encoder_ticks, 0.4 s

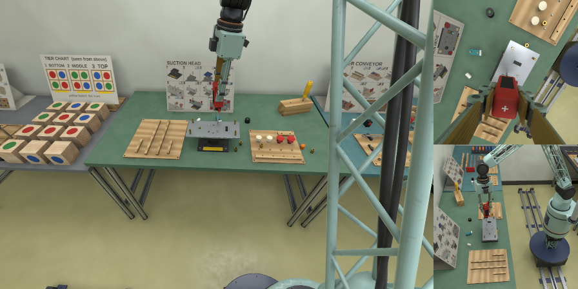R joints -15 28 95 10 58 -99, 755 242 271, -5 15 -99, -95 -30 0, 41. Torso joints 52. Camera 60 214 674, 69 3 -72, 5 -100 0
1883,2368,3126,2167,2707,925,41,52

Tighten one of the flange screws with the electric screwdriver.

1880,2370,3136,2162,2691,927,30,52
